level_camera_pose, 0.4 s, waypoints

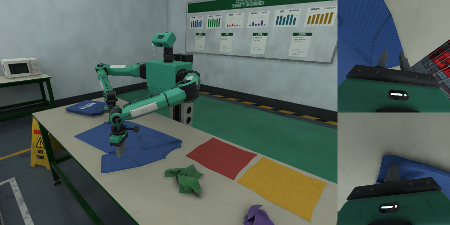R -447 642 1433, 0 100 1, 100 0 1, 0. L -246 572 854, 0 100 1, -23 1 -97, 34. Base. Camera 1459, 0 37 93, 100 0 0
R388661608500600501600500501000 L439643464500600501477501403034 B500500500

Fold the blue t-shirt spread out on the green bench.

R391661613500600501600500499000 L438643462500600501466501406034
